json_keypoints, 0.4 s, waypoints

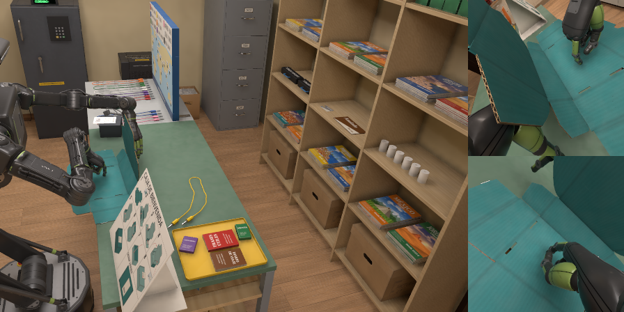R 336 -3 878, -26 -3 -96, 95 15 -26, 0, tips 33 78 95, 24 105 122, 6 40 64, -10 37 59, -22 37 54. L 519 135 907, -6 14 -99, -12 98 15, 96, tips 15 12 123, 21 -106 124, 4 -106 125, -12 -107 122, -28 -103 103. Base. Camera 380 -1535 1899, 33 79 -52, 94 -34 7
{"right": {"points": [367.4, 0.8, 994.0, 326.3, -4.0, 880.9, 345.3, -1.0, 875.6], "thumb": [32.5, 77.7, 94.8], "index": [23.6, 105.3, 121.8], "middle": [5.7, 40.3, 63.9], "ring": [-9.9, 37.3, 59.0], "little": [-22.1, 37.0, 54.2]}, "left": {"points": [526.1, 118.0, 1025.8, 511.8, 191.8, 915.8, 525.6, 77.9, 898.7], "thumb": [15.2, 12.4, 122.9], "index": [20.8, -106.2, 123.8], "middle": [4.1, -106.3, 125.1], "ring": [-12.3, -106.8, 122.0], "little": [-27.6, -103.2, 102.9]}, "base": [0.0, 0.0, 0.000]}

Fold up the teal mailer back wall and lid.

{"right": {"points": [370.1, 3.8, 975.6, 320.5, -4.6, 866.2, 339.5, -1.4, 859.2], "thumb": [32.8, 77.5, 95.0], "index": [36.0, 111.1, 120.1], "middle": [5.7, 40.3, 63.8], "ring": [-9.9, 37.1, 58.8], "little": [-22.0, 37.0, 54.2]}, "left": {"points": [484.1, 113.8, 1037.4, 474.9, 188.0, 927.1, 487.3, 73.9, 910.3], "thumb": [15.2, 12.4, 123.3], "index": [21.1, -105.6, 124.1], "middle": [4.0, -107.0, 125.1], "ring": [-12.3, -106.9, 121.9], "little": [-27.9, -104.5, 101.9]}}
